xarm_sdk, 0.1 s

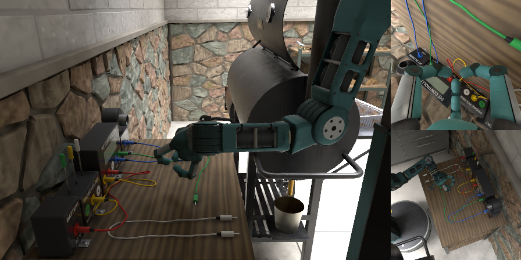R 497 -116 960, 45 -49 -74, 38 86 -34, 18, tips 0 -17 136, 15 9 136, -15 9 137. Base. Camera 493 626 1354, -8 -93 -37, -100 9 -2
arm.set_servo_cartesian([497.4, -116.4, 959.6, -155.6, 35.2, 170.7])
arm.set_gripper_position(102)
arm.move_thumb(0.0, -16.8, 136.5)
arm.move_index(15.1, 8.7, 136.0)
arm.move_middle(-15.0, 8.6, 136.9)
base.move(0.0, 0.0, 0.0)

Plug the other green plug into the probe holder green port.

arm.set_servo_cartesian([480.3, -104.0, 958.6, -157.2, 27.3, 184.4])
arm.set_gripper_position(101)
arm.move_thumb(0.0, -16.7, 136.5)
arm.move_index(14.9, 8.8, 135.9)
arm.move_middle(-15.3, 9.0, 136.4)
base.move(0.1, 0.0, 0.0)
